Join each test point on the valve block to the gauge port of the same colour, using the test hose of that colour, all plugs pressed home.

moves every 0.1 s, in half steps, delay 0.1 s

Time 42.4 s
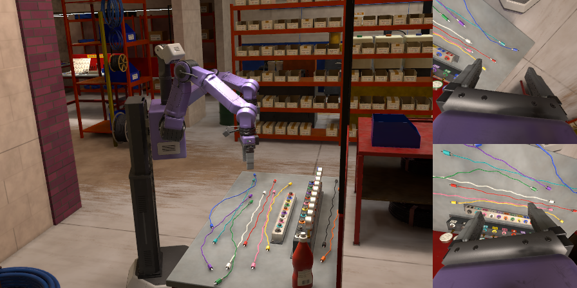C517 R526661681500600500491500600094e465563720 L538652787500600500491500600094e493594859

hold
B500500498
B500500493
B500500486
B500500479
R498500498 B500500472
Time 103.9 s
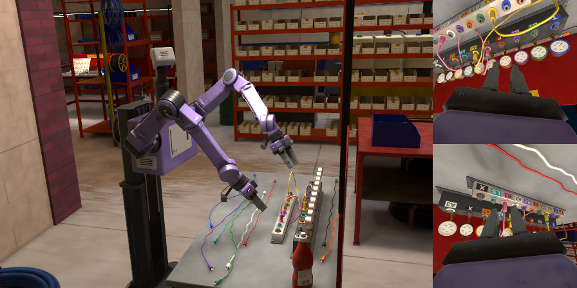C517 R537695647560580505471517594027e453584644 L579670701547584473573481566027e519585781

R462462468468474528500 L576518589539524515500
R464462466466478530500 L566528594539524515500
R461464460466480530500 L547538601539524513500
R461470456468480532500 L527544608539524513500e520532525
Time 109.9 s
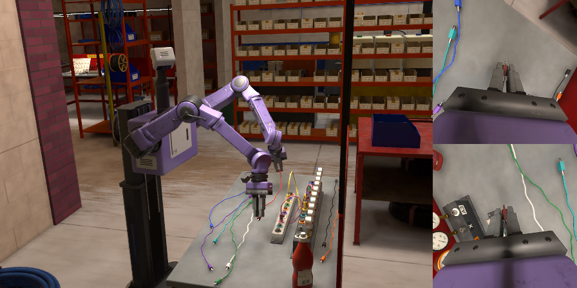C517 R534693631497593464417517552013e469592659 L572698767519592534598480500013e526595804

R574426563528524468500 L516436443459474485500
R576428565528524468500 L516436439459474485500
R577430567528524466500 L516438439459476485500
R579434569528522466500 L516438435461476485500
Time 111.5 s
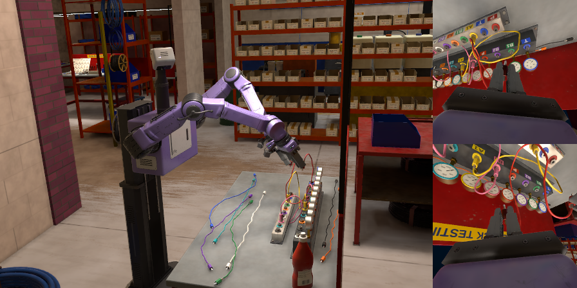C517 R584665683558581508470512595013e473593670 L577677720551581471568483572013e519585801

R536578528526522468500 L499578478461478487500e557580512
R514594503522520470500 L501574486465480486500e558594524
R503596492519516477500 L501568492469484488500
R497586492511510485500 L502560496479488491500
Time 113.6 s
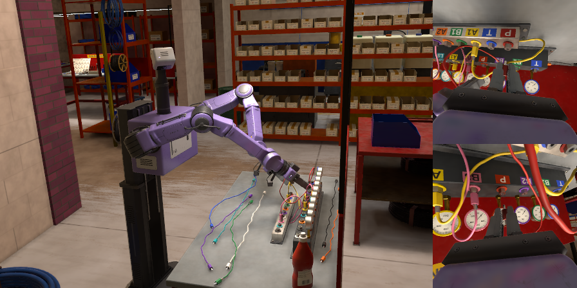C517 R590691687576564510487499599013e480607674 L575697717565565460554499584013e532607802

R500512500 L476522508500500500500
R500514500 L486536505
R500514500 L498540500
R500514500 L508534497
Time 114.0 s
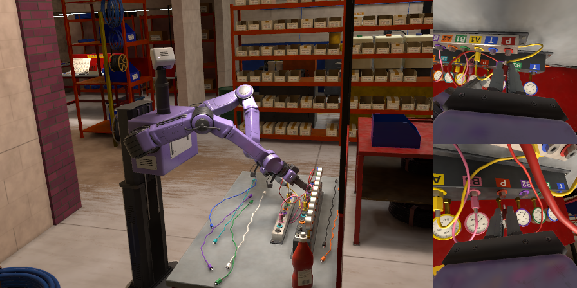C517 R590694688576564510487499599013e481609674 L572701718565565460554499584013e533610803

R500514500 L516522495
R500512500 L524510492
R500510500 L522504493
L518500493
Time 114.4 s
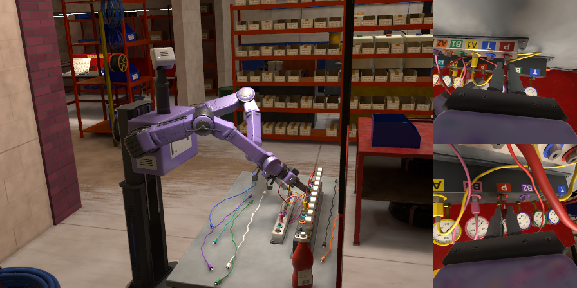C517 R590696688576564510487499599013e481610674 L574704717565565460554499584013e534612801

L510500497
hold
L502500500
hold
hold
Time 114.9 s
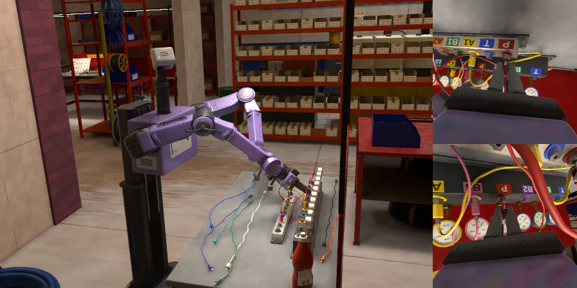C517 R590696688576564510487499599013e481611674 L576704717565565460554499584013e534612801

L502480498
L504460498
L502436500
L494426502e477444514
L474438508
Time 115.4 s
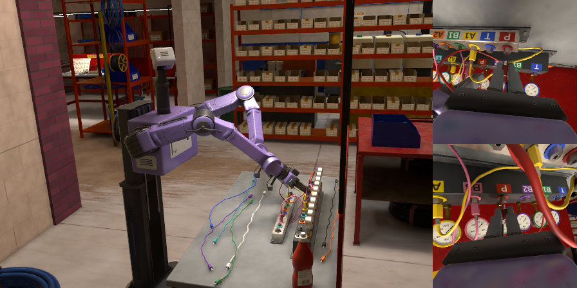C517 R590696688576564510487499599013e481611674 L577698717565565460554499584013e532606802

L459464513
L453506515
L461540513
L478564507
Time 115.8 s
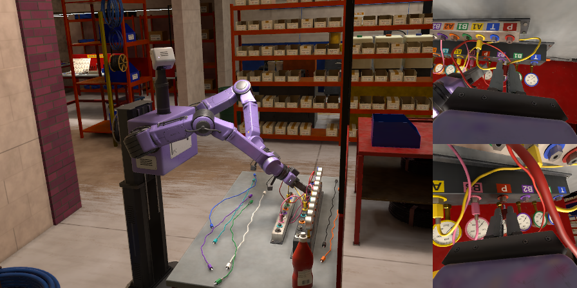C517 R590696688576564510487499599013e481611674 L571692718565565460554499584013e530603805

L494570500
L512556495
L523534490
L533514490
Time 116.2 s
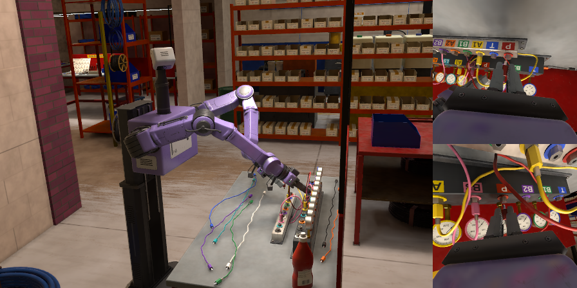C517 R590696688576564510487499599013e481610674 L570703719565565460554499584013e533611802

L535504488
R498500500502500500500 L530502492
L522500493
hold
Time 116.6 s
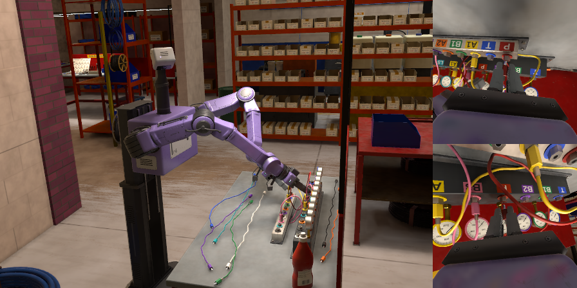C517 R590696688576564511487499599013e481610674 L575704717565565460554499584013e534612800

hold
hold
hold
R500506500 L500504500
R500512498 L500510500
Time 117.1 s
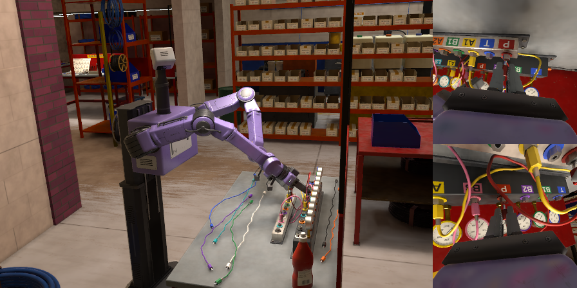C517 R590696688576564511487499599013e481610674 L576704717565565460554499584013e534612800

R500518500 L500516500
R500518500 L500518500
R500514500
hold
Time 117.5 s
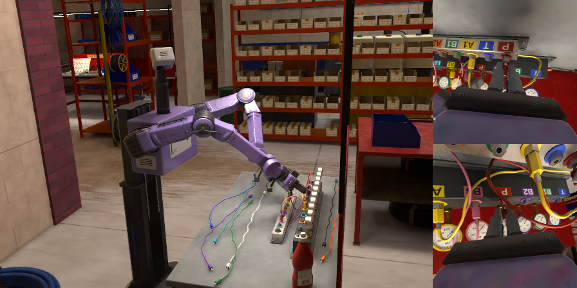C517 R590698688576564511487499599013e482612674 L576706717566564460553498585013e534614800

hold
L500508500
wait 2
R500516498498500504500 L500514500502500504500
R500526498 L500522500502500506500
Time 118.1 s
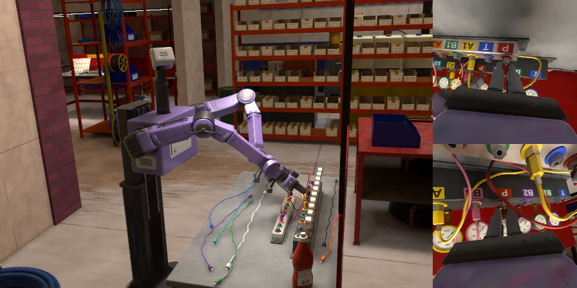C517 R590698688576564511487499599013e482613674 L576706717565564460554498584013e534614800

R500536498498500506500 L500530500
R502542498499500508500 L502534500503500508500
R502540498 L502532500
R502536498 L502526502505500508500
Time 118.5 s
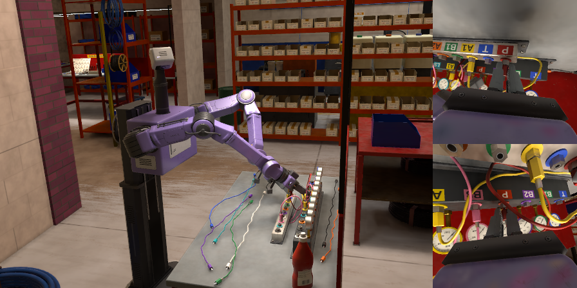C517 R590700688576564511487499599013e483615674 L576708717565564460554498584013e535615799

hold
hold
hold
R500518498500500506500 L500514500502500506500
R500504500500500504514 L500504500500500502514
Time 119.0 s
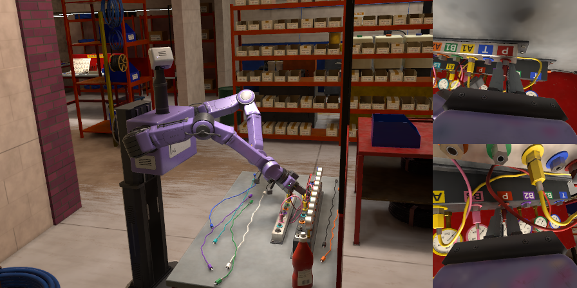C517 R590700688577563510487499599013e483615674 L576708717565564460554498584013e535615799

R500502500 L500502500
R500500500 L502492498
hold
R494492500 L494494502
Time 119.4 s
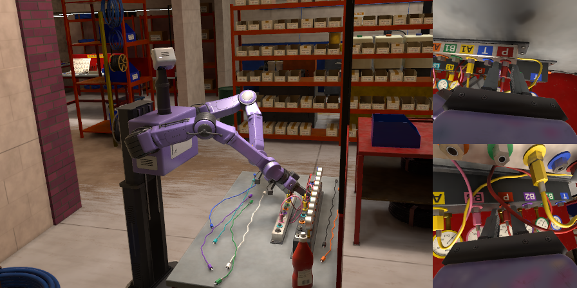C517 R590701687576564511487499599027e482614674 L577708717565565460554499584027e535615800

R484492499500500504500 L492494505502500504500
R470484494500500506500 L487492509504500506500e494476500
R447466489498500506500 L475480516504502506500e489466509
R429448483498498506500 L463468522506504504500
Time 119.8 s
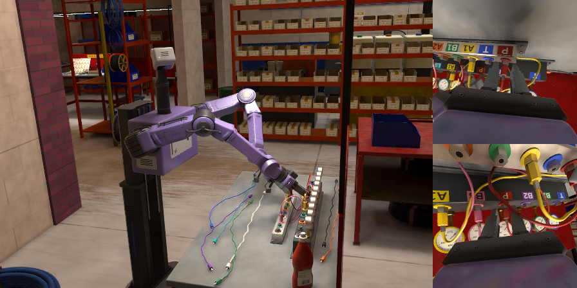C517 R586698687574566511487499599027e480608673 L574707718563567461554499584027e534612800

R416428469495496510500 L456456531512508503500
R411416456491492519500 L454448537520514505500
R412412438486488527500 L458440539531520508500
R415416421484486531500 L464436538537526510500
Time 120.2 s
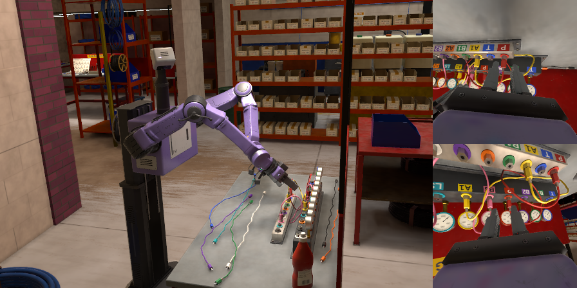C517 R574687682570571510485501599027e474595670 L568700723560571462558494581027e531605803

R416434405482486535500 L470432538541528511500
R415454389482486535500 L480430533541530511500
R414476381480486535500 L497432516541528511500
R414492375480484535500 L517438491539528509500
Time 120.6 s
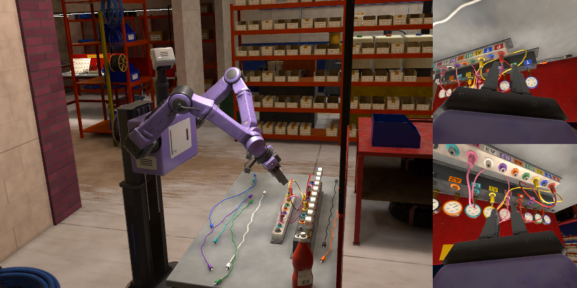C517 R558676664553585506475508596027e460582657 L563688729548583472573480566027e515581798

R413504371480484535500e458498435 L532456462539528509500
R413510369482486537500e464504438 L538480443539528509500
R415512369482486537500e468506446 L536502436541530511500
R415514371482486537500e475508456 L530514434541530511500
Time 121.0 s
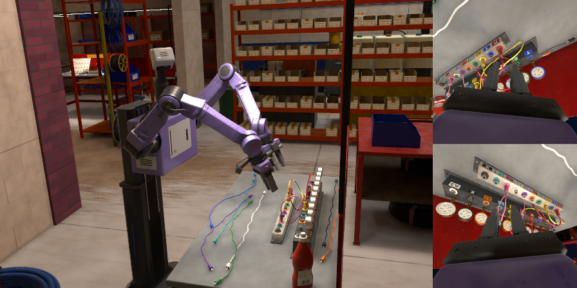C517 R544677643535594501465512593027e453582647 L569682722541590484583471548027e515580788

R413516371480486535500e479510461 L510524435539530511500
R411520370480486535500 L488532439539528511500
R411524370480486535500 L461538452539528509500
R413528369480486535500 L444540466539528509500
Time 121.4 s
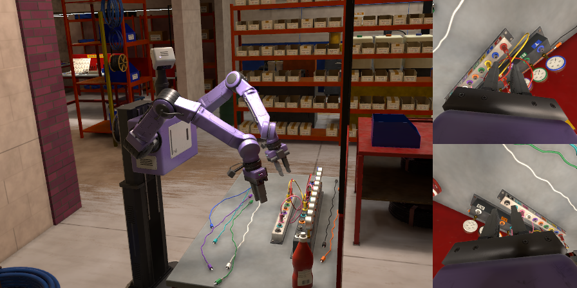C517 R532679625518598494456514589027e450583642 L570686713533594498591469529027e521587779

R415534371480486535500 L431540482539530509500
R416538373480486535500 L426538495539530509500
R416542375480486535500 L422538503539530509500e489518449
R416544375480486535500 L420536505539528509500e489520449
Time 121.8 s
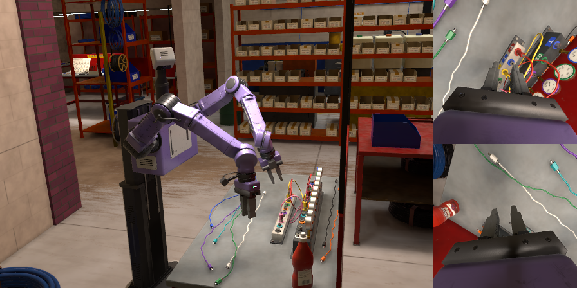C517 R517686601498599483445513583027e450588636 L557693710529594516595470503027e519592765

R418546375480486535500 L422538509539528511500
R418546377480486535500 L422538509539528511500
R420548377480486535500 L427540513541528511500
R420550381480486535500 L427540515541528509500
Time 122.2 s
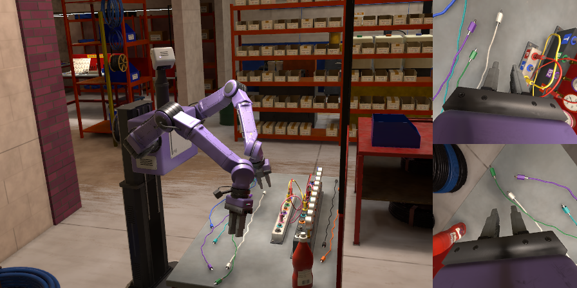C517 R503693581480594472436510577027e453596632 L544700711527591532596478481027e517596757

R426552387480486533500 L435540518539528509500
R433554400480486533500e523570478 L443540520539528509500
R451556423480486533500 L455536521537528510500
R467558448482486531500 L463532520537526510500e498548466
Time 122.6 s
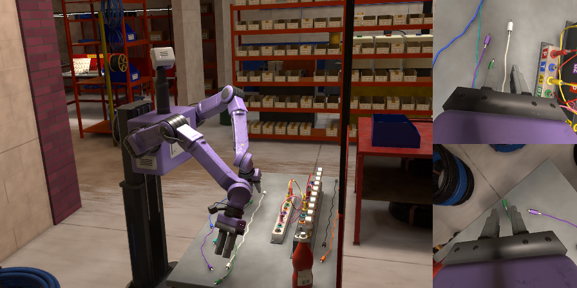C517 R493701565467586462430505571027e456604629 L535706714528584545593488464027e514599749

R482552471486488525500 L475524518529520508500e507544480
R491540487489490519500 L483518513520514507500e511538489
R498524496 L491510509512508503500e506520496
R498512498
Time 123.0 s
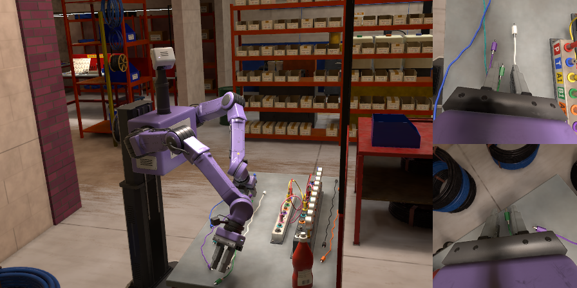C517 R490709560458577453425500566027e462616630 L531710717530577556588500452027e514607745

L498502502502502500500
hold
hold
hold
R500512502498502500500 L500512500500502500500e510514503
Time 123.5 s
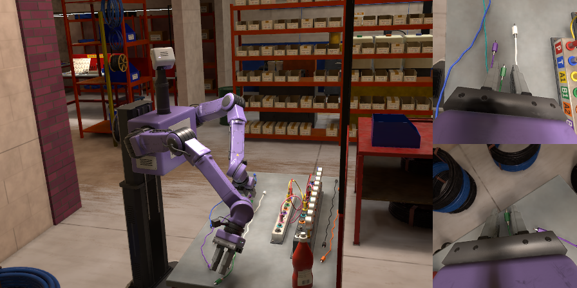C517 R490710560458577452425500566027e462616630 L530710717531577556587500451027e514608745

R502526504 L500524502500504500500e518528507
R502538504 L500536502500506500500e520538505
R502542504500502500500 L502542500500508500500
R500538502 L502538500
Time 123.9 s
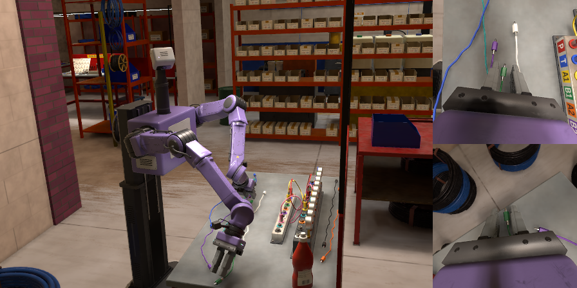C517 R490713560457577452425500567027e463619630 L530713717532577556587500450027e517611745

R498532500500502500500 L500532500
R500520500 L498520500
hold
hold
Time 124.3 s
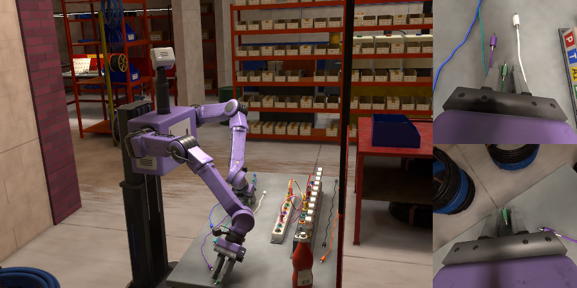C517 R490719560457576452426500567027e464624630 L530719717533577555585500448027e517616744

R500502502500500500473 L500502500500500500473
hold
hold
hold
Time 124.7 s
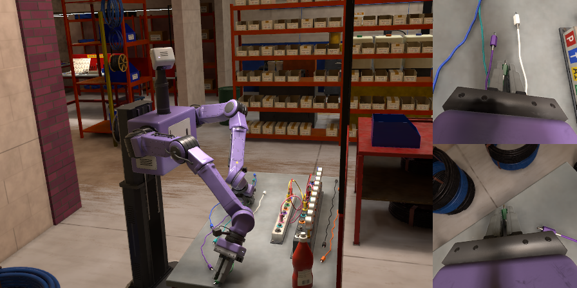C517 R490719560457576452426500567013e464625630 L530719717534577555585500448013e517616744

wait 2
Re494500494
Re481504479
Re470506470
Re462510464
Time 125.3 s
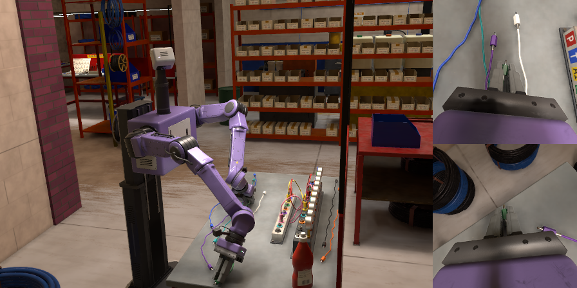C517 R490719560456576452426500567013e462625628 L530719717533577555585500448013e517616744

Re459516463
Re460520465
Re458522467
Re460524471
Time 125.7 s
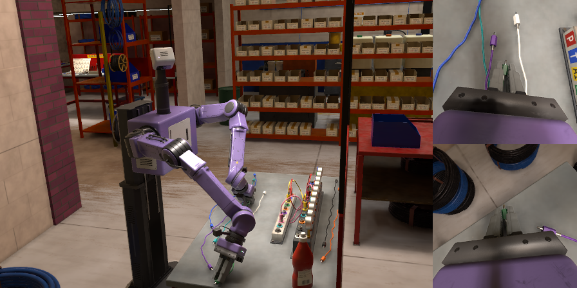C517 R490719561456576452426500567013e456628622 L530719717533577555585500448013e517616744

R504494498e468522476 L502498498
R510480497 L504488496498500500500
R520458501502502494500 L507474491494496498500
R531434508505506488500 L509456487486490497500
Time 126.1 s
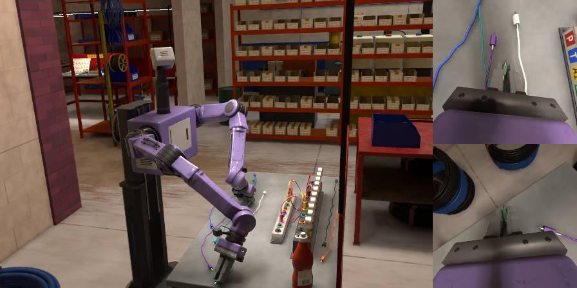C517 R490718560456576452426500567013e452630619 L530719716533577555585500448013e517615744

R544418525509510477500 L515442485476482496500e510450535
R557410548512512471500 L521430483470476494500e515442549
R567414572514514469500 L531426486465474492500
R572422591514516467500 L539426489463472492500
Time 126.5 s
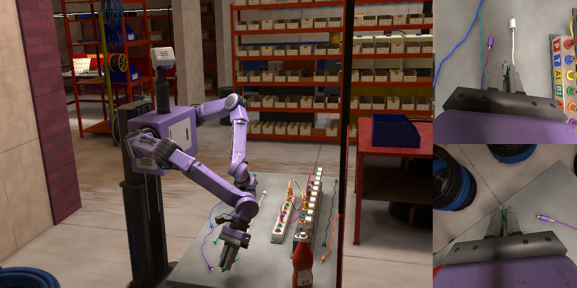C517 R498705565464584458430506571013e449620618 L533709714531583547590491457013e519605751

R571434606514516467500e484450503 L548428495461472491500
R572442614514516467500 L552430497461472491500
R570448618516516467500 L556432500461474491500
R572450618516516465500 L558434502461474493500e513460581
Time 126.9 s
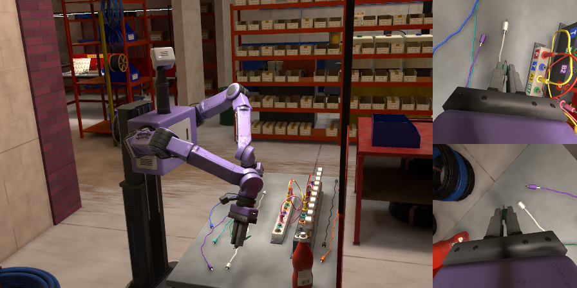C517 R508695579476591466437512577013e447613619 L540698713529589535594480473013e520598760

R572452620516516465500 L563436506461472493500e511466583
R572452620516516465500 L563438508461472493500e509472582
R570452620516516465500 L565440510463472490500e505476580
R570452618516516465500 L565440510463472490500
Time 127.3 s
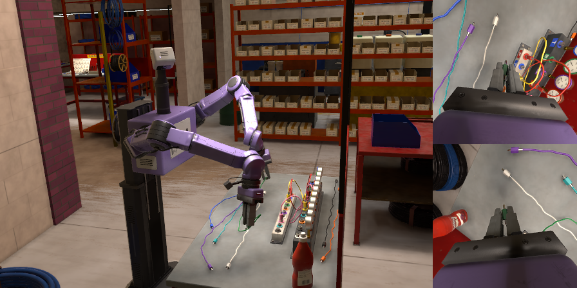C517 R520687599492597476448517584013e446606621 L550687713529594519596472493013e522592773

R570454620516516467500 L567440512463472490500
R570458622514514467500e509476517 L569442512461472491500
R570464624514514465500e511478519 L571446513461474491500
R568470626514514465500e513480519 L573448515461474491500
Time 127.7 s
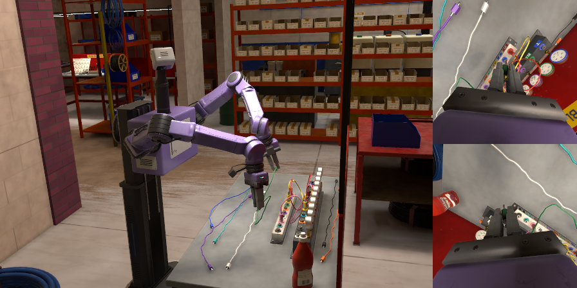C517 R533678621511598485461519590013e447600625 L562676715533594501593467518013e522588788

R567476628516516465500e520480525 L575452517461474491500
R565480630516516465500e524480530 L579456519461472491500
R563486630516516465500e528480534 L582462523461472491500
R563490630514514465500e533480542 L584470525461472493500
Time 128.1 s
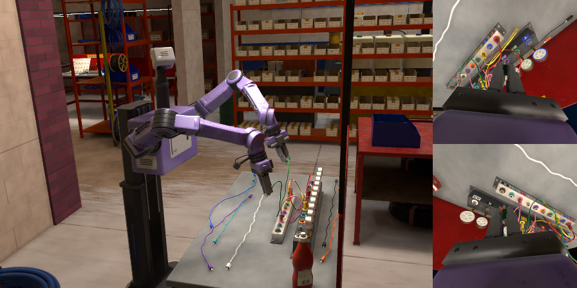C517 R544674643530595491473518595013e451597630 L575669718539591486587469539013e523589799

R563490632514514465500e537478550 L584476527461472491500
R561492632514514465500e540476558 L586484526461472491500
R561490630516516465500e544474567 L586494522461472491500
R561492630516516465500e545474579 L585508516461474491500
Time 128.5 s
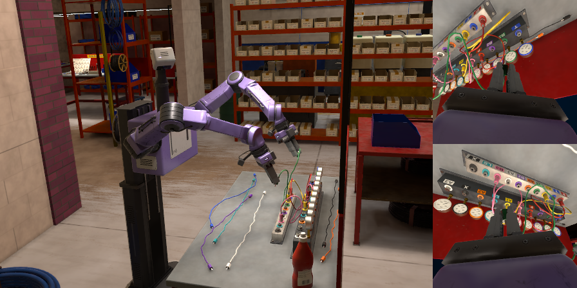C517 R555672664547588494484515598013e457593639 L589665722546585474577476559013e524592806

R561494628516514465500e548476593 L570528499461474491500
R563500628514514465500e549480605 L545548481461472491500
R553520603514514465500e547490601 L518564465463472490500e516516467
R536554562512514465500e543510575 L499572458463474490500e522526468
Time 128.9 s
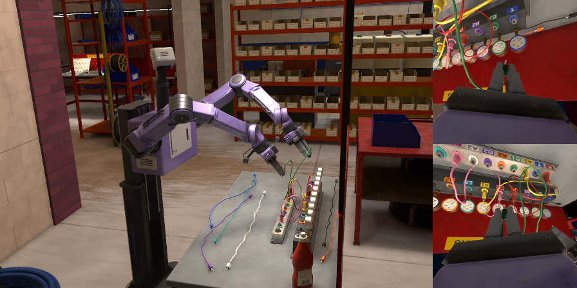C517 R565672686563578496496508600013e466589655 L600670722556575464565487574013e526596805

R517582517512512469500 L492576462467478492500
R503600486510510475500 L490574471474484494500
R498600476507506484500 L495568480482490497500
R497590480 L495560490490494499500
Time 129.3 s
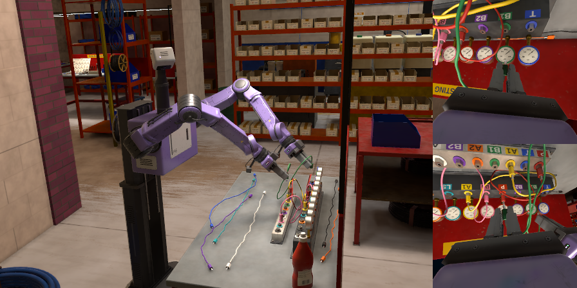C517 R568685690574567496503502600013e471597656 L600682717563566459555498583013e531604803

R497572490502502496500 L498546496
R498552496 L498534500
R498534498 L498522500
R500520498
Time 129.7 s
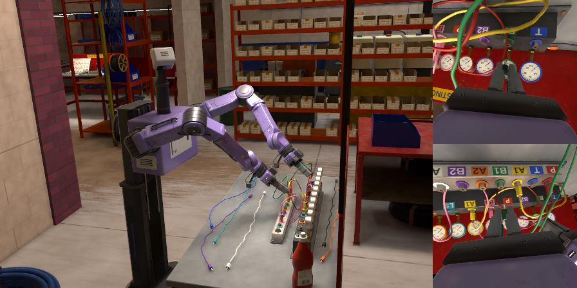C517 R567696688576565496504501600013e474605653 L599689716564564459554500584013e533609803

L500506500
hold
hold
hold
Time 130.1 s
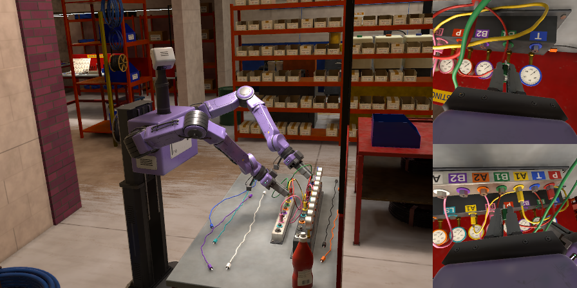C517 R568698688576565496505500600013e475607653 L599691716564564459554500584013e533610803

hold
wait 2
R498510500 L498510500
R498520500 L498522500
R498530498502498498500 L498530500
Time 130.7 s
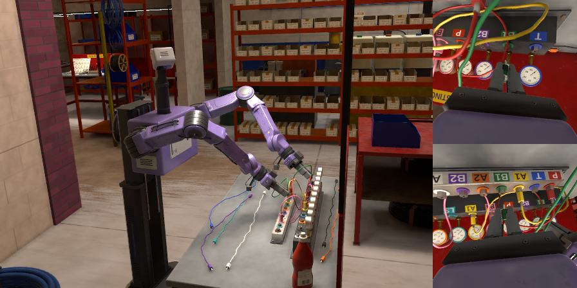C517 R567699688576565496505501600013e475607653 L599691716564564459554500584013e533610802

R498530498 L500532500
R500528498 L500526498
R500522500500500500500 L498524498
R500520502 L498520500
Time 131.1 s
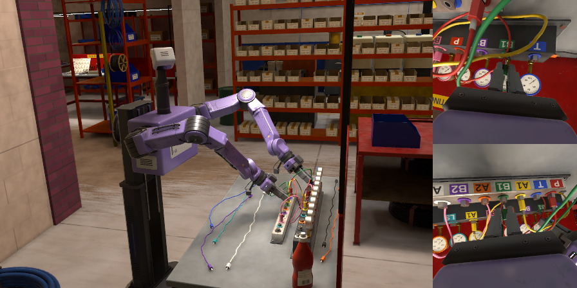C517 R567704687577564497504500600013e476613651 L599697716564564459554500584013e534615802

R498520502 L498520502
hold
L500512500
hold
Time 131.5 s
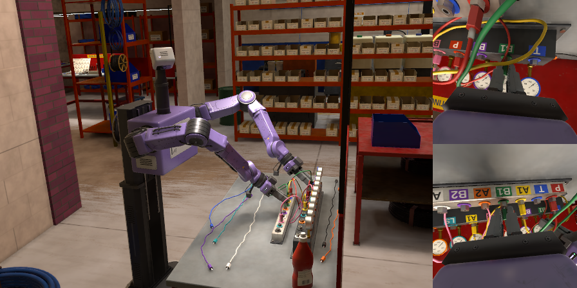C517 R567706688577564497504500600013e477614651 L599698716565564459554500584013e535616802

hold
R500514500500500504500 L500518500502500504500
R500522500500500506500 L500526500
R500530498 L500534500504500506500
R500534498501500508500 L500538500
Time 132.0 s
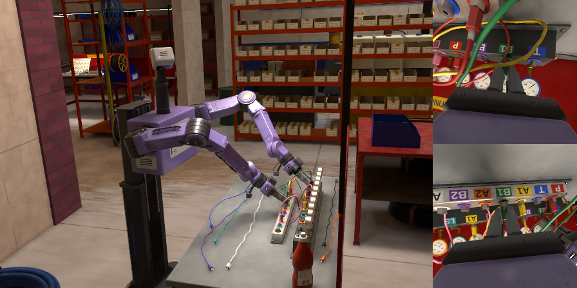C517 R567707688577564497504500600013e477615651 L599699716565564459554500584013e535617801

R500532498 L502536500505500508500
hold
hold
hold
